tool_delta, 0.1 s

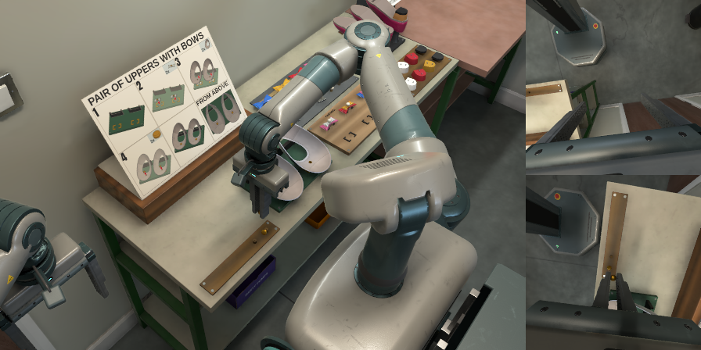R -5 977 744, 0 100 0, -76 0 65, 13. L -328 793 375, 0 100 0, -65 0 -76, 128. Base. Camera 1072, 0 75 66, 100 0 0

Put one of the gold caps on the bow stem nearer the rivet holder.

R442517501500500500496 L500499500500500500500 B500500500
